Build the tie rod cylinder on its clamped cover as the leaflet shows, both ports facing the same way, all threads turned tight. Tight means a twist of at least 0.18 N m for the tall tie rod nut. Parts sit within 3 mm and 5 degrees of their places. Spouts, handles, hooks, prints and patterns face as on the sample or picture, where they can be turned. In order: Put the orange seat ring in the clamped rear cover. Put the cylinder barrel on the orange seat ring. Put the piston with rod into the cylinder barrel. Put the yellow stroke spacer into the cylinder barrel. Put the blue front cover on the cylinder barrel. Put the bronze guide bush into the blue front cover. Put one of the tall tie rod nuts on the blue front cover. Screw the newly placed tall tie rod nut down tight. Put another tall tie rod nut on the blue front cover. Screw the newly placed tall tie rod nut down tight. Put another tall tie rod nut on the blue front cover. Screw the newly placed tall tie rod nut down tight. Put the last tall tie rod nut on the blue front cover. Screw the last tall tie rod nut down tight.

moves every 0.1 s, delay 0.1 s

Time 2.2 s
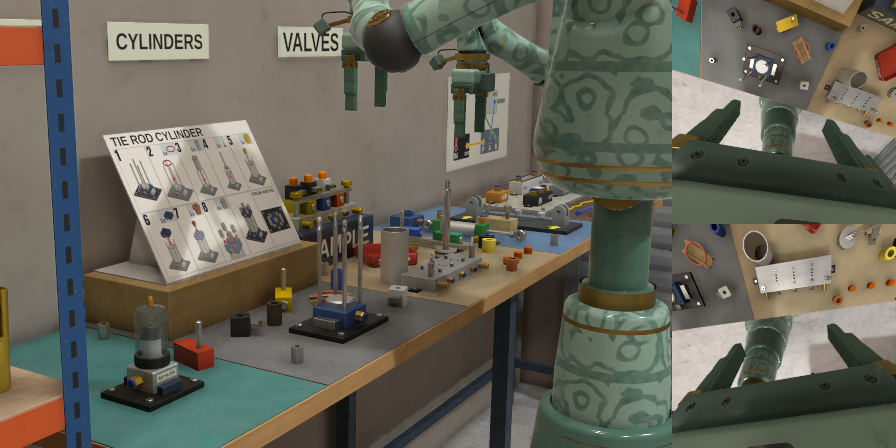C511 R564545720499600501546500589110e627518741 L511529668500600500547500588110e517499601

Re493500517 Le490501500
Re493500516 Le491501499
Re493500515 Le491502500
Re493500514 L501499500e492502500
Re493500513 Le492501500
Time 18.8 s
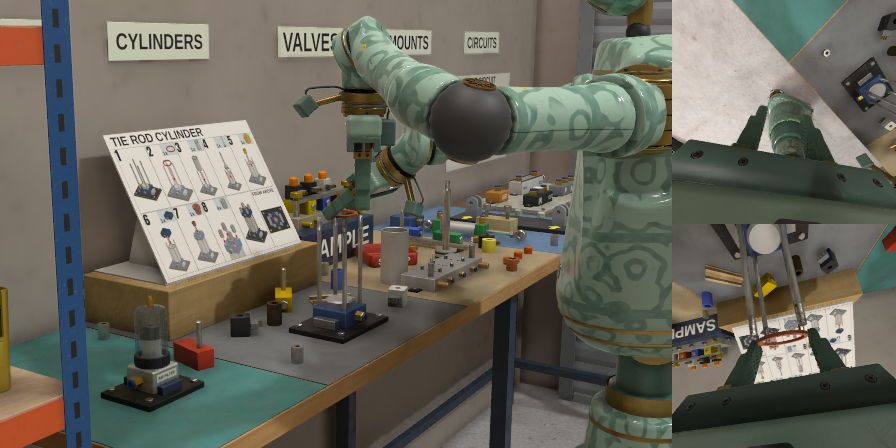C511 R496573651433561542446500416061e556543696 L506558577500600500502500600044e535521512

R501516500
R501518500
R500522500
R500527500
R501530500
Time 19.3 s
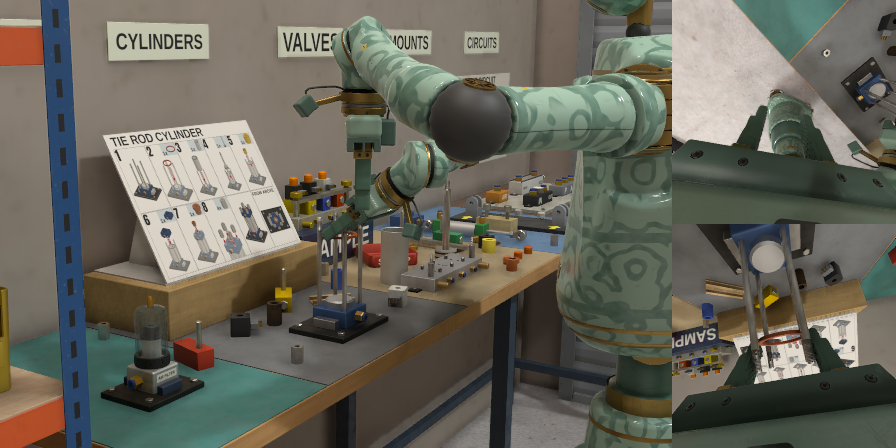C511 R496583651433561542446500416061e558547695 L507557577500600500502500600044e535521512

R501529500
R501525499
R501519500
R501511500
hold
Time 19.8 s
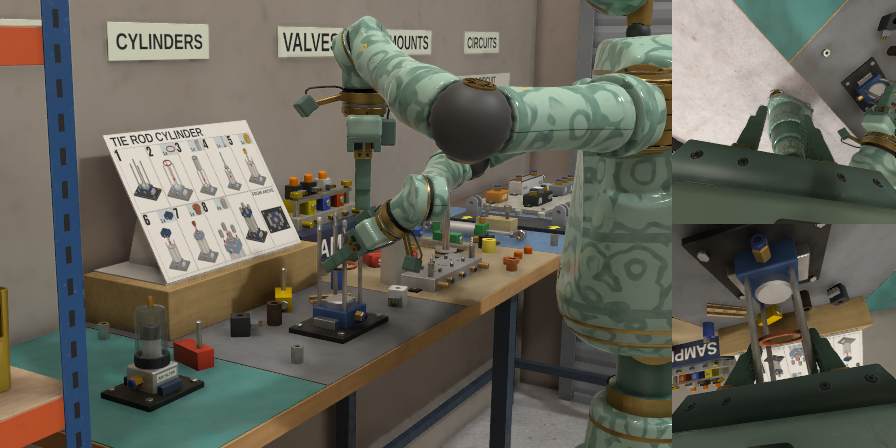C511 R496596651433561542446499416061e559553694 L507557577500600500502500600044e535521512

hold
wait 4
R501498500
hold
R500499500
hold
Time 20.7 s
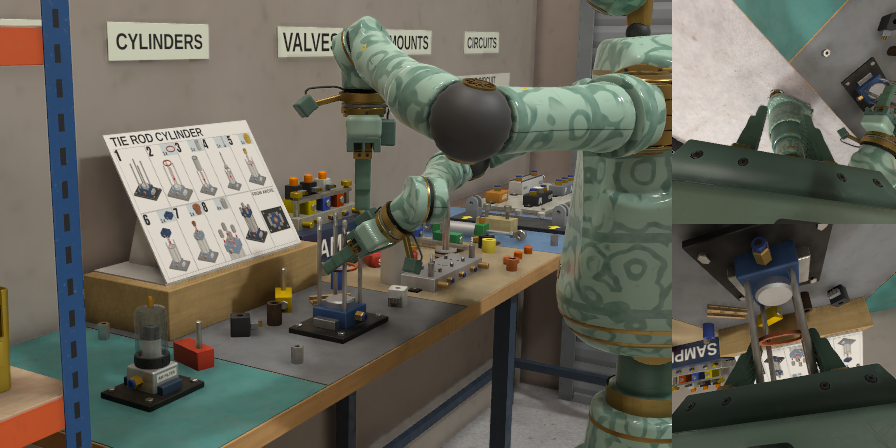C511 R496596650433561542446499416061e560553694 L506557577500600500502500600044e535521512

R500501500
R501505500
R501511500
R500518500
R500522500e501504496
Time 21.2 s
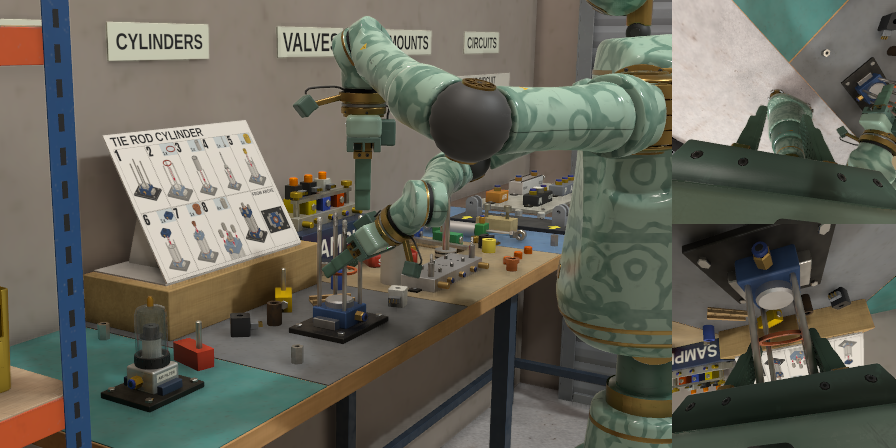C511 R496599651433561542446499416061e560554694 L506557577500600500502500600044e535521512

R501521500499500500500
R501518500
R501514500
R500511500
R500508500
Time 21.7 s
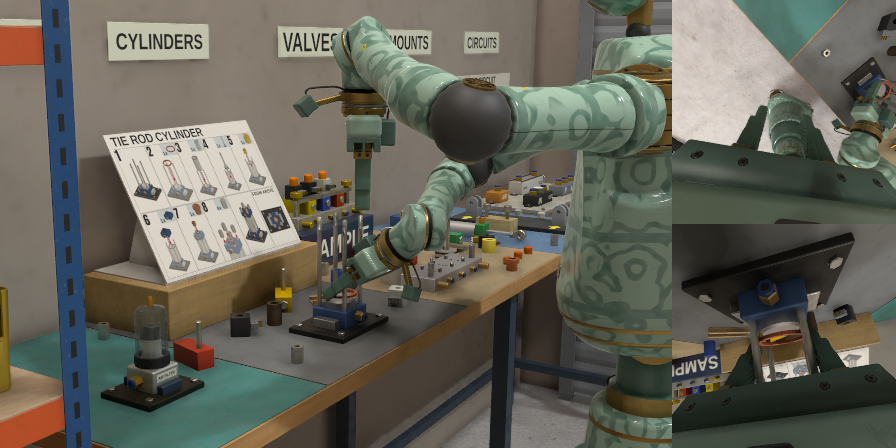C511 R496609651433562542446499416061e561557692 L506557577500600500502500600044e535521512

R501507500
R501504500
hold
hold
hold
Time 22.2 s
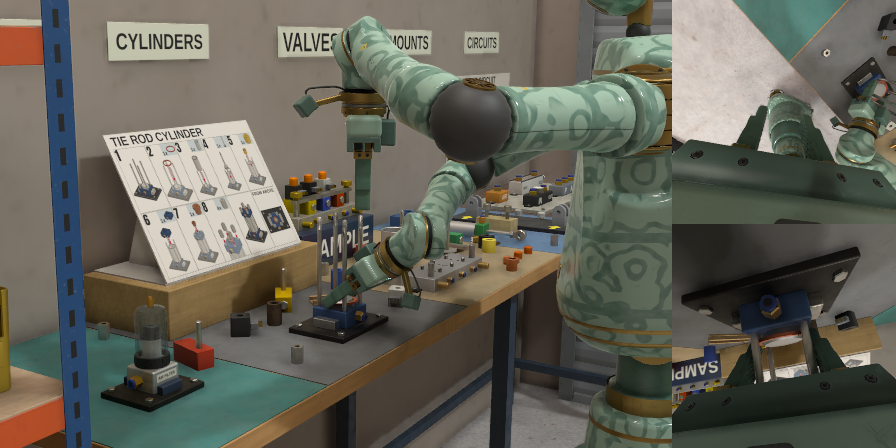C511 R496612650433562542446499416061e561558691 L506558577500600500502500600044e535521512

R500499500500500500513
hold
hold
hold
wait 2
R502493499
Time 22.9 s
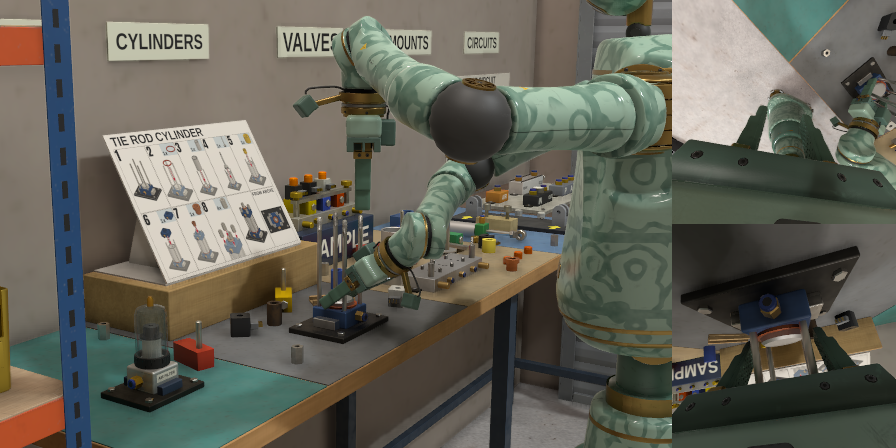C511 R496612651433562542446499416074e561558691 L506557577500600500502500600044e535521512

R504483498
R508468496500500499500
R511457494499500498500
R511449493498500497500e494484506
R509446494497500495500
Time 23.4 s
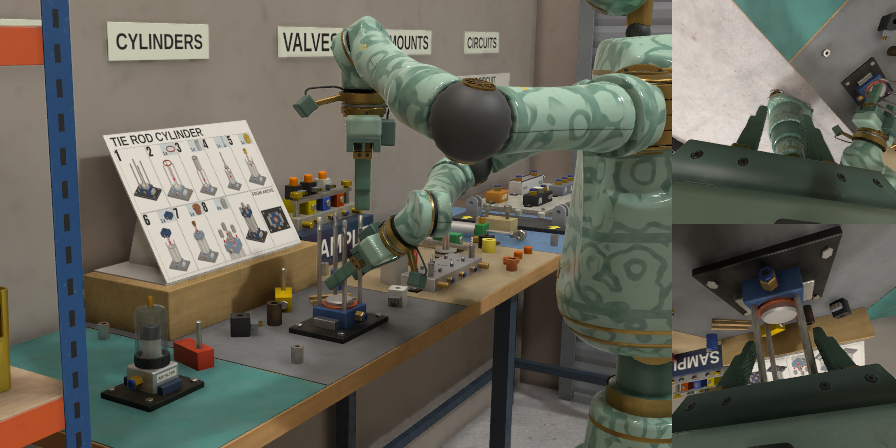C511 R499600649434563541446499416074e561555693 L506558577500600500502500600044e535521512

R505447497494500490500
R502450499492500486500
R501451500490501484500
R501451500490501485500
R502457501492503488500
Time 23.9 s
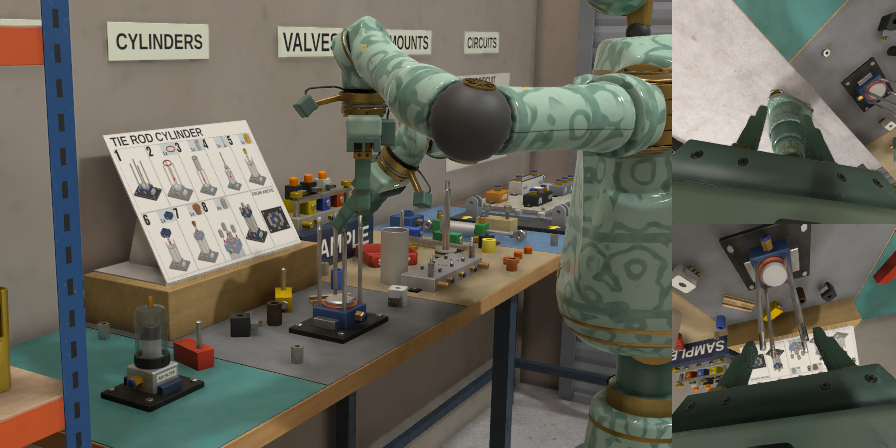C511 R502574647448579533446499416074e556542696 L506558577500600500502500600044e535521512

R503467505495505492500
R507482516496508494500
R510496529496510494500
R514508542495511494500
R516514550494512494500
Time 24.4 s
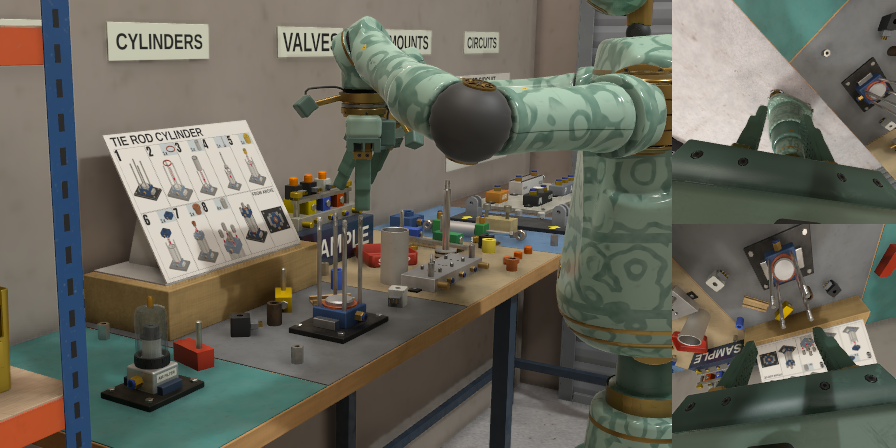C511 R504560654464589528437499422074e555527702 L506558576500600500502500600044e535521512

R518517553494513494500
R518516552494513493503
R518516552493512494500
R517516552493512494500e531514535
R517517552493513495500e532515531
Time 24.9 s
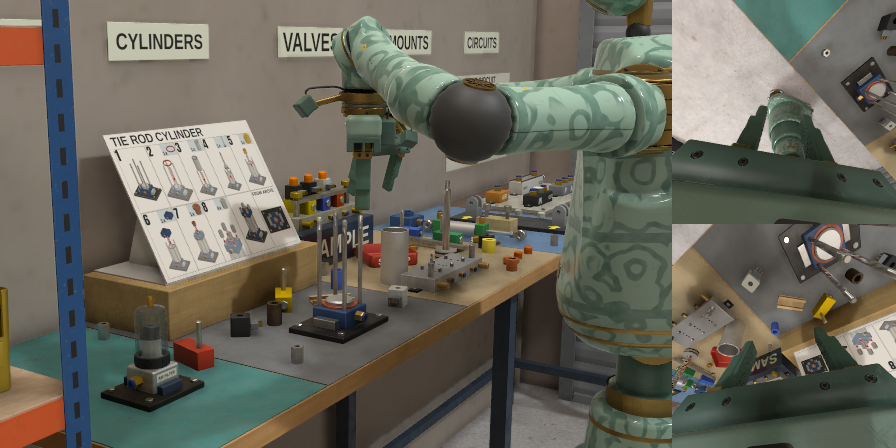C511 R513568680480595523422499438077e568530723 L506558577500600500502500600044e535521512

R517516551493513495500e532511528
R517516551493512495500e534510526
R517516551493512496500e534510523
R517516551493513496500e533509520
R516516550492513496500
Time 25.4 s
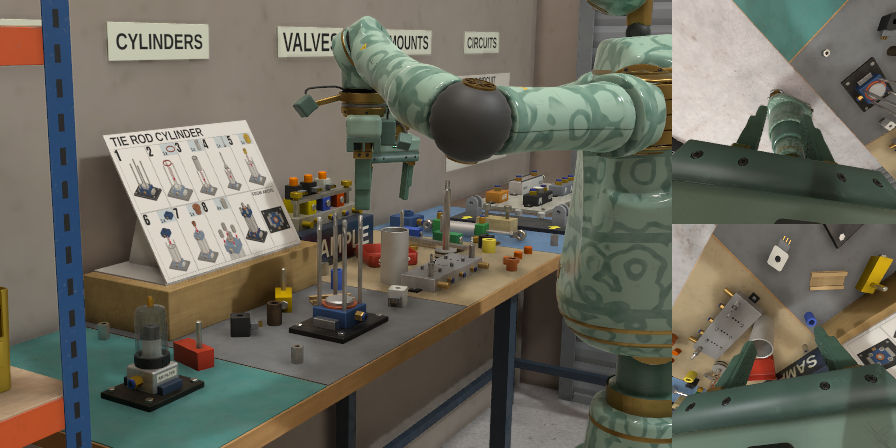C511 R521577708492599513410499457077e585537738 L506557577500600500502500600044e535521512

R514518544492512497500
R511520535493511498500
R507520521495508499500
R504518508497505499500
R501511501
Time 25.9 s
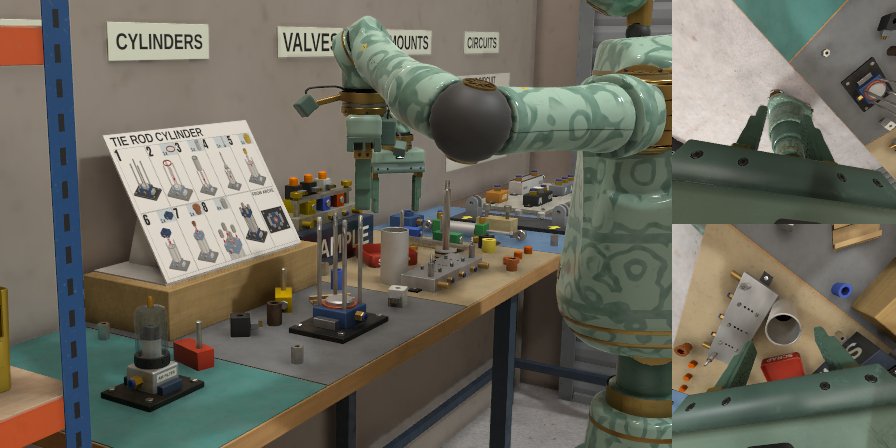C511 R527587728499600501403499476077e598541744 L507557577500600500502500600044e535521512

R500503499500501500500
hold
hold
R500507501
R500515501501500500497
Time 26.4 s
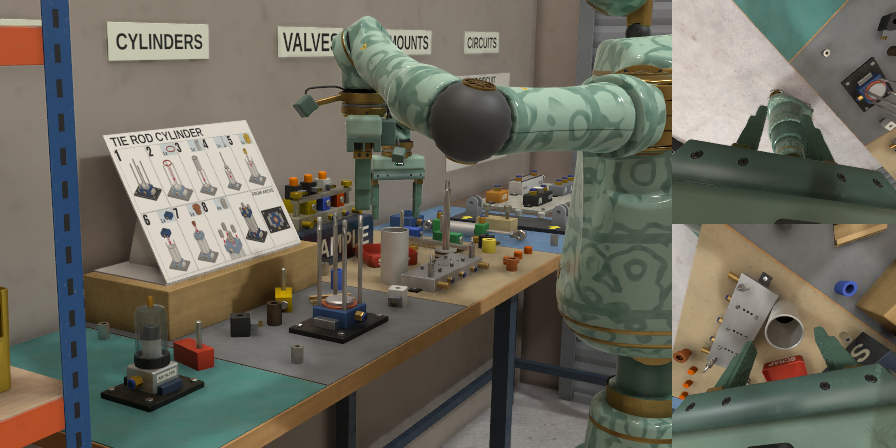C511 R527590728499600500402499478077e598542744 L507557577500600500502500600044e535521512

R500523500
R500526500
R501524500
R501518500
R500509500
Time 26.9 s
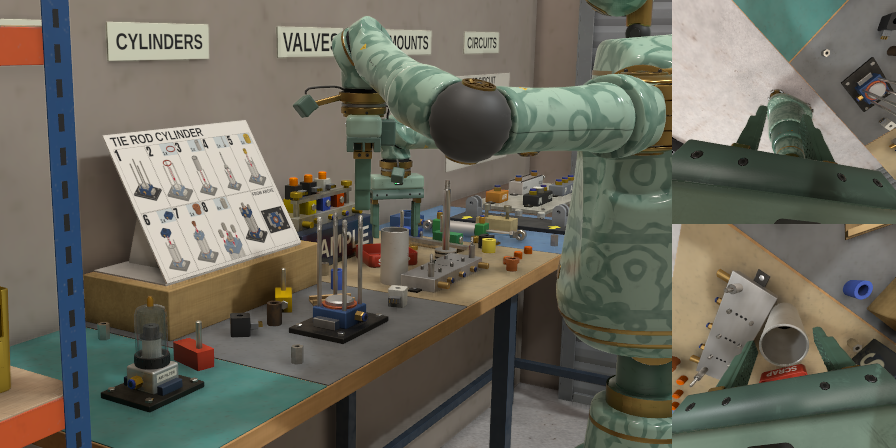C511 R527601729500600500402500478074e599548742 L506558577500600500502500600044e535521512

R500503500
hold
hold
R500499500500500500460
R500499500500500500460
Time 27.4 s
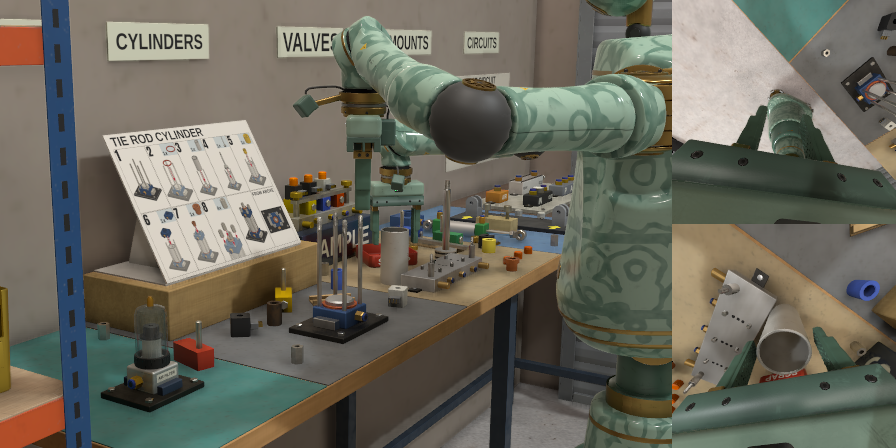C511 R527604729500600500402500478073e599549742 L506557577500600500502500600044e535521512

R501500499500500500460
R501500499500500501490
R501500500500500500490
R500500500500500500490
hold
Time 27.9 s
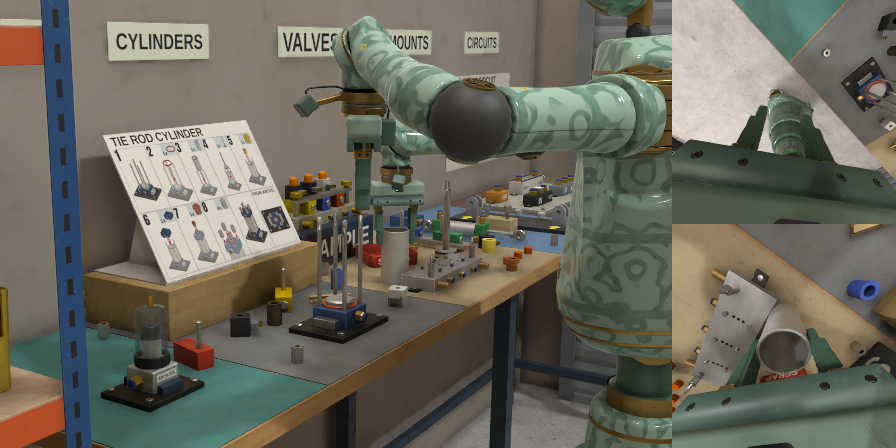C511 R527604729500600500402500478058e599549742 L507557577500600500502500600044e535521512

hold
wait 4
R500492500
R500482500500499500500
R500466500500496500500
R501454499500493500500
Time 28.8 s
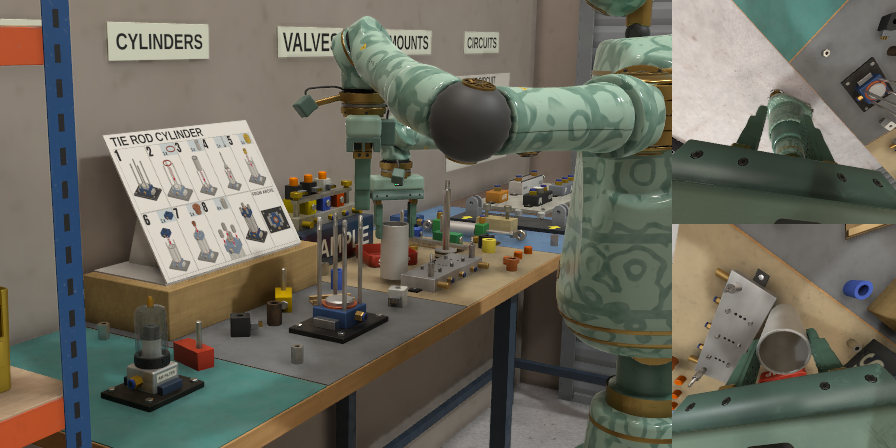C511 R527599729500600500403500477058e599547743 L506558577500600500502500600044e535521512

R500445498500491500500
R498443495500490500500
R494446484499488500500
R489452473499487500500
R486460462500487500500
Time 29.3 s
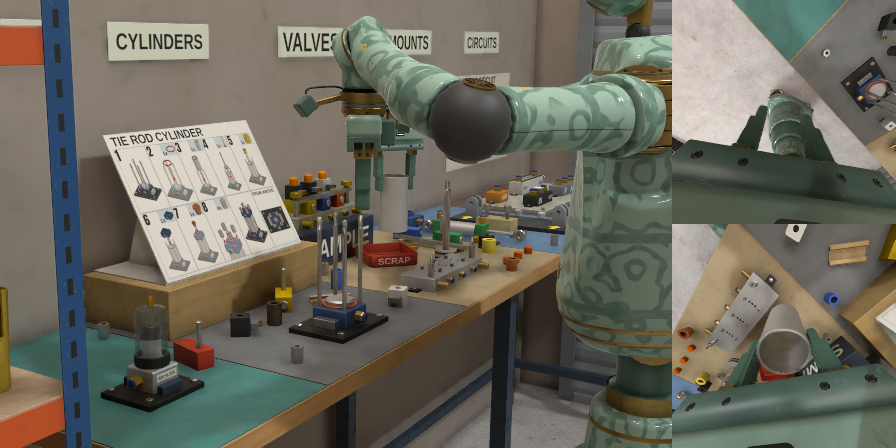C511 R526572724499600500408499460058e595535744 L507557577500600500502500600044e535521512

R483467455500488500500
R482473452500489500500
R482477450500489500500
R481481449500489501500
R481483448500490501500e468491470
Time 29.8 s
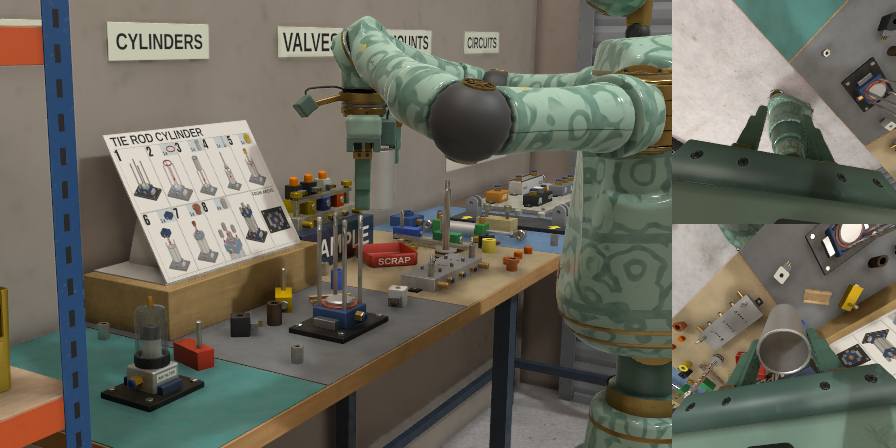C511 R517557700500600500419500441058e579524735 L506558577500600500502500600044e535521512

R481484448499490501500
R481484448499490500500
R481484448500490500500
R481484448500490501500
R481484448500490501500
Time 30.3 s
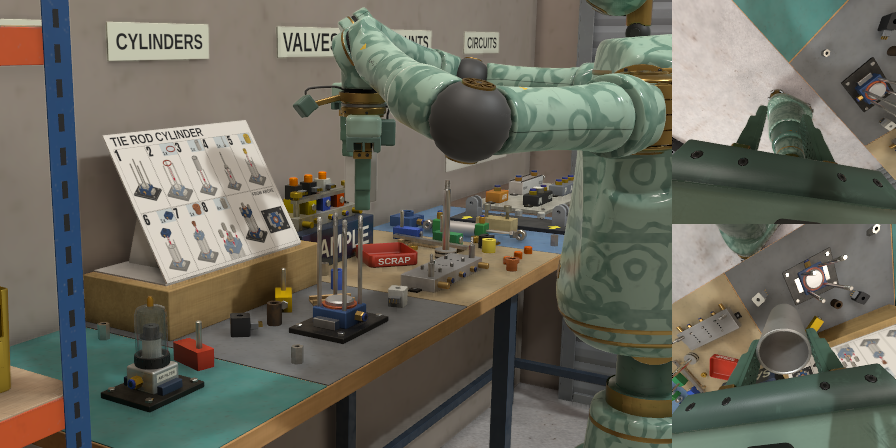C511 R507549673500600500431500428058e563518717 L506558577500600500502500600044e535521512

R482485450500490501500
R485492457500491501500
R488499468499492501500e489504467
R493508482499494500500e493513479
R497513493500496500500e497515491
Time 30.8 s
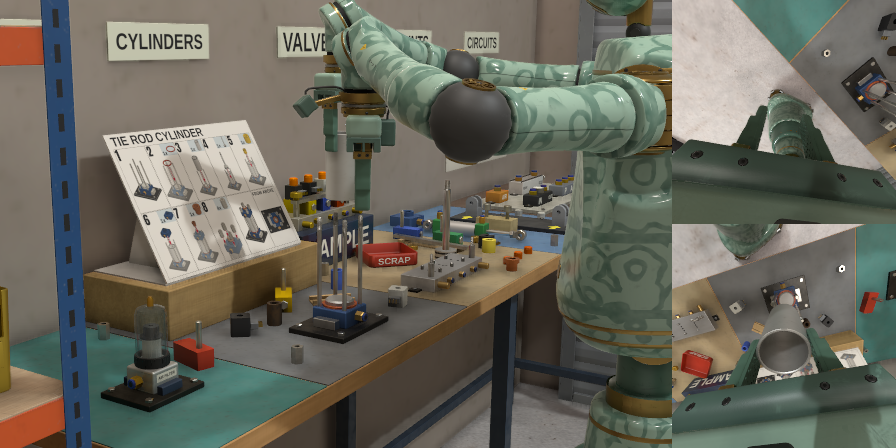C511 R499545651499600500444499417058e553514694 L506558577500600500502500600044e535521512

R500510498e500508500
hold
hold
hold
R500504500
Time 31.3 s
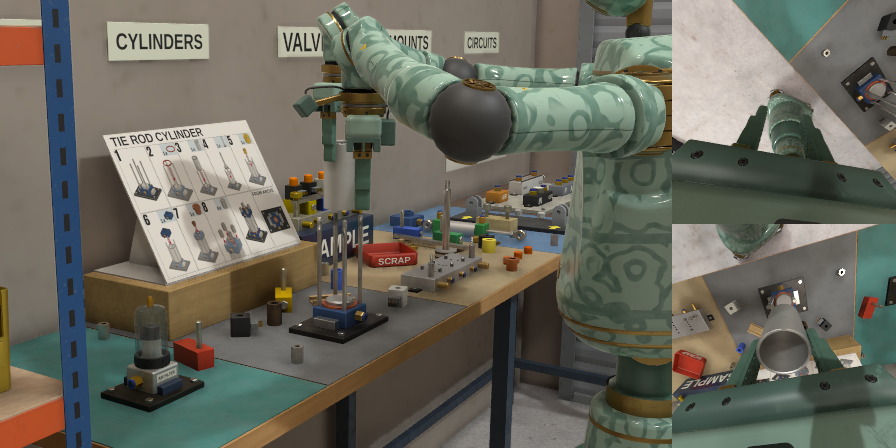C511 R498549650499600500446499416058e552518692 L506557577500600500502500600044e535521512

R500509500
R500513500501500500500
R501515500
R501521499
R501527500
